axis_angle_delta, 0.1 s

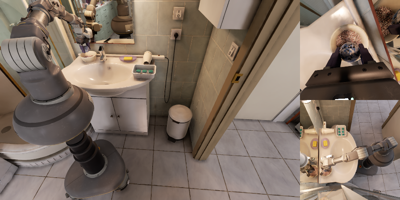R 393 599 101, 6 19 -98, 91 40 13, 55. Camera 58 -645 583, 47 55 -69, 76 -66 0

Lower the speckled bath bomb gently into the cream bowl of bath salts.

position: 0.4 0.6 -1.4; rotation: 0.94 -0.35 -0.04 0.5; gripper: 5.0
